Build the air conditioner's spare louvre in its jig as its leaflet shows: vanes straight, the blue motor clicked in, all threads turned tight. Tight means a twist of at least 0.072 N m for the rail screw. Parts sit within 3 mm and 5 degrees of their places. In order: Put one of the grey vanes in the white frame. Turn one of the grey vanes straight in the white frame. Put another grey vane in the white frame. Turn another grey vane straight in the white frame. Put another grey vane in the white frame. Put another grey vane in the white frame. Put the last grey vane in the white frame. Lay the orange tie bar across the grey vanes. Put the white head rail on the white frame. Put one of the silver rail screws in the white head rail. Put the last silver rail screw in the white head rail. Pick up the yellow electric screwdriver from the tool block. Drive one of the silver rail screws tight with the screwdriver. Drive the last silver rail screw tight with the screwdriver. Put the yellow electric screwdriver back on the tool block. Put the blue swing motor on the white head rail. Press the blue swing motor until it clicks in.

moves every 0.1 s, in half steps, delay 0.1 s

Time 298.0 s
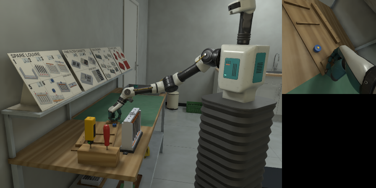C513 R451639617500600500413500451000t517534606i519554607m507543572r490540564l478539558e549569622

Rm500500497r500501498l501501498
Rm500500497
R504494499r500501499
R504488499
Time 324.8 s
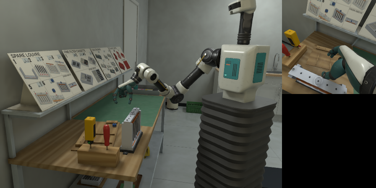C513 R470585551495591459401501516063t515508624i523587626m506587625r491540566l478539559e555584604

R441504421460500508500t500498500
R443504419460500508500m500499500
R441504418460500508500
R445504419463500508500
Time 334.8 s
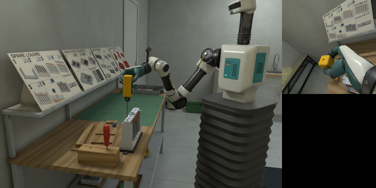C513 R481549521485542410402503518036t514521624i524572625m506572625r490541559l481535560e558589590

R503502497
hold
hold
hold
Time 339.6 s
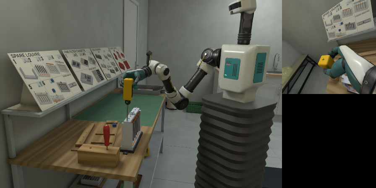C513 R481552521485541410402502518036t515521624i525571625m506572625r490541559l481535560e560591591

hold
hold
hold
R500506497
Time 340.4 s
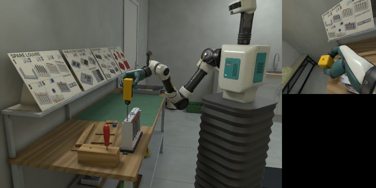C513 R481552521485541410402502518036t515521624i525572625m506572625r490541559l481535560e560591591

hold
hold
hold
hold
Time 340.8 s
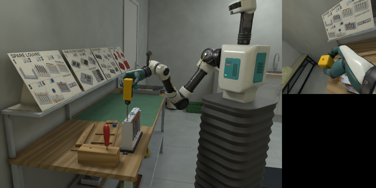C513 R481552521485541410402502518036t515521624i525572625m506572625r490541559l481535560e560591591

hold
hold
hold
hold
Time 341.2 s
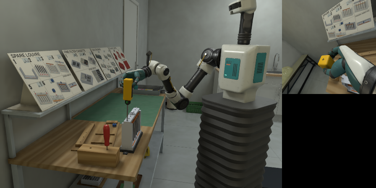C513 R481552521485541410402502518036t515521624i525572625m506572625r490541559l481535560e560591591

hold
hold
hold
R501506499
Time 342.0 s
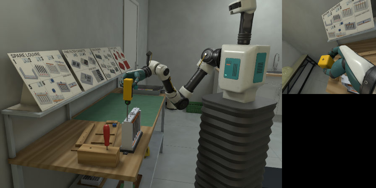C513 R481552521485541410402502518036t515521624i525572625m506572625r490541559l481535560e561591591

hold
hold
hold
hold
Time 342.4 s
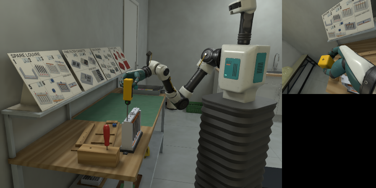C513 R481553521485541410402502518036t515521624i525572625m506572625r490541559l481535560e561591591

hold
hold
hold
hold
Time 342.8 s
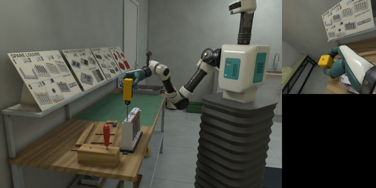C513 R481553521485541410402502518036t515521624i525572625m506572625r490541559l481535560e561591591

hold
hold
hold
hold
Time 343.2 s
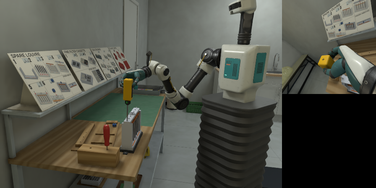C513 R481553521485541410402502518036t515521624i525572625m506572625r490541559l481535560e561591591

hold
hold
R503506497
hold
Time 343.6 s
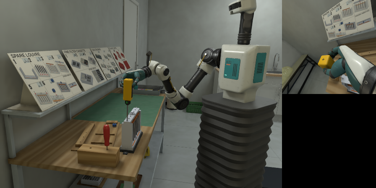C513 R481553521485541410402502518036t515521624i525572625m506572625r490541559l481535560e561591591

hold
hold
R500504497
hold
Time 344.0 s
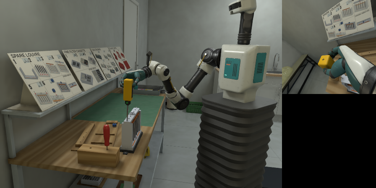C513 R481553521485541410402502518036t515521624i525572625m506572625r490541559l481535560e561591591

hold
hold
R501506499
hold
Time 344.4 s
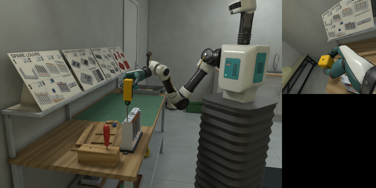C513 R481553521485541410402502518036t515521624i525572625m506572625r490541559l481535560e561591591

hold
hold
hold
hold
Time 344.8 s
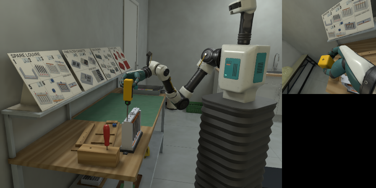C513 R481553521485541410402502518036t515521624i525572625m506572625r490541559l481535560e561591592

hold
hold
hold
hold
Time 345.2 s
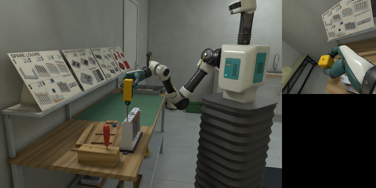C513 R481553521485541410402502518036t515521624i525571625m506572625r490541559l481535560e561591592

R500506497
hold
hold
hold
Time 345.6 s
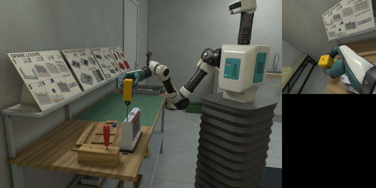C513 R481553521485541410401502517035t514522624i525572626m507573626r490541559l481535560e561591592

R500506500
hold
hold
hold
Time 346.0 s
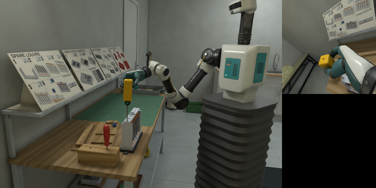C513 R482553520487541410401503516035t513524623i525573626m507575627r490541559l481535560e560591592

R500502503
R499498501
R499494501
R500492500
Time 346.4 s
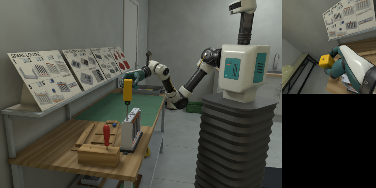C513 R481553521487542410401503516035t513524623i525573626m507575627r490541559l481535560e560590593

hold
hold
R503492500499500501500
R501492501500494500500
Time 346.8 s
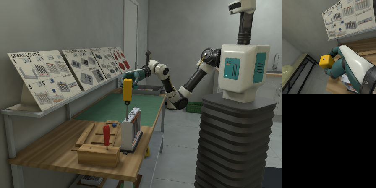C513 R481553521487542410401504516035t512524623i525573626m506575627r490541559l481535560e560590592

R500492500501490501500
R500492500500488503500
R501492499500488503500
R503490500499490501500
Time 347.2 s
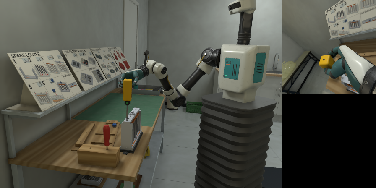C513 R481553521495542409400504507035t513523623i524573626m506574626r490541559l481535560e556587599

R503486500499494501500
R503486500
hold
hold
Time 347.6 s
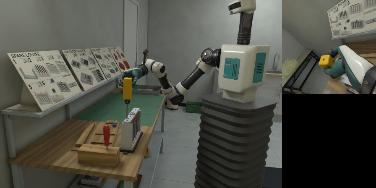C513 R481551521498542409400503504035t513523623i524573626m506574626r490541559l481535560e555585601

hold
hold
R504468499
R504446502500502500500
R507448513501514501500
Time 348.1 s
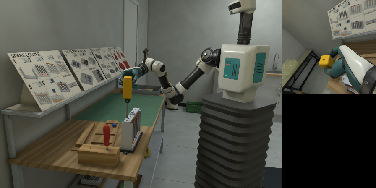C513 R481547521497541409400503504035t513523623i524573626m506574626r490541559l481535560e554585601

R509474527501528501500
R512488538500538500500
R512492541500540500500
R513494543500540500500
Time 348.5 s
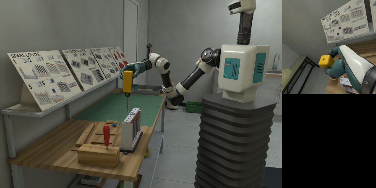C513 R481543528477542412404503527035t513523623i524573626m506574626r490541559l481535560e555587595

R512494544500540500500
R512496544500542500500
R512494544499542501500
R513494546500542500500
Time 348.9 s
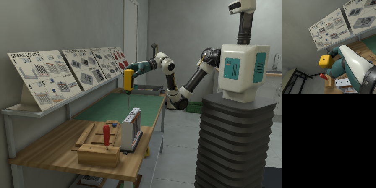C513 R482542537456542421413503550035t513523623i524573626m506574626r490541559l481535560e559590588

R514494547500540500500
R514494547500542500500
R514494547500542500500
R513492546500542500500
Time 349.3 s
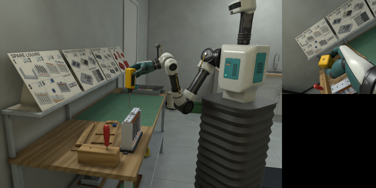C513 R483542547435541436431504572035t513523623i524573626m506574626r490541559l481535560e565593576

R514492544500542500500
R516492543500542500500
R517492541499542499500
R517492541500542500500
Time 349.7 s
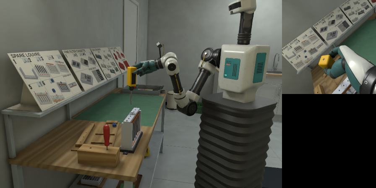C513 R486541558419541459457505590035t513523623i524573626m506574626r490541559l481535560e568593564

R517492539501540499500
R516492537501540499500
R518492536500540500500
R518492536500542500500
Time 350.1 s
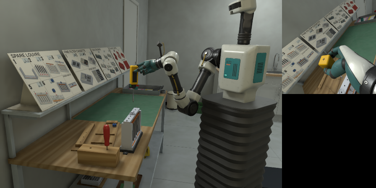C513 R488540567411542484484505599035t513523623i524573626m506574626r490541559l481535560e567591560

R519492532501540501500
R518492527503534500500
R515494524503530500500
R512494519500524500500
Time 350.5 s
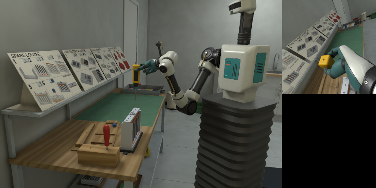C513 R491540574409542505507504600035t513523623i524573626m506574626r490541559l481535560e566590559

R510498513500518500500
R508502506
R504506502
R504504499
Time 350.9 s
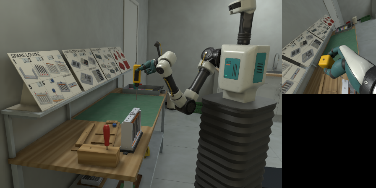C513 R492540576410542514517503598035t513523623i524573626m506574626r490541559l481535560e564589560

hold
hold
hold
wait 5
R506514497499504501500
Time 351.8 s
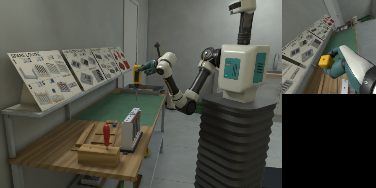C513 R492541576410542514517503598035t513523623i524573626m506574626r490541559l481535560e565590561

R506532497496504501500
R506538497497504500500
R506528497
R504516499
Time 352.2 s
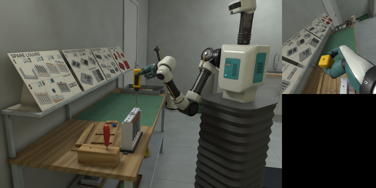C513 R492548576411542516520505598035t514523623i524573626m506574626r490541559l481535560e569592562

R504510499
hold
hold
hold
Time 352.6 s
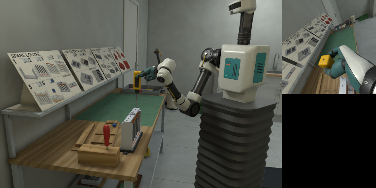C513 R493550576411542516520505598035t514523623i524573626m506574626r490541559l481535560e571594563

R503498497
R504502496
R504504496
R504504499
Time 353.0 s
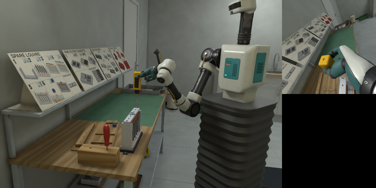C513 R493551576411542516520505598035t514523623i524573626m506574626r490541559l481535560e571594563

R503504500
R503506500
hold
R503502497499500499500
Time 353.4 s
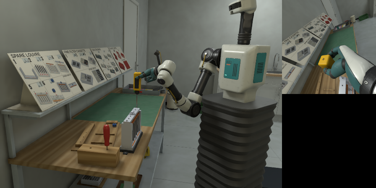C513 R493552576411542516520505598035t515523624i525573626m506574626r490541559l481535560e573595564

hold
hold
R500502497
hold
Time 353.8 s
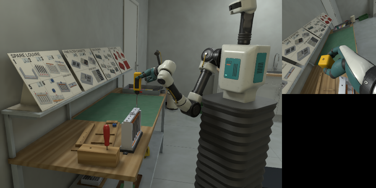C513 R493552576411542516520505598035t515523624i525573626m506574626r490541559l481535560e573595564

R500504497
hold
hold
hold
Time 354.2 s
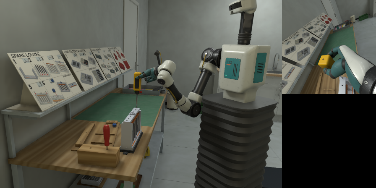C513 R493552576411542516520505598035t515523624i525573626m506574626r490541559l481535560e573595564

hold
hold
hold
R500504497
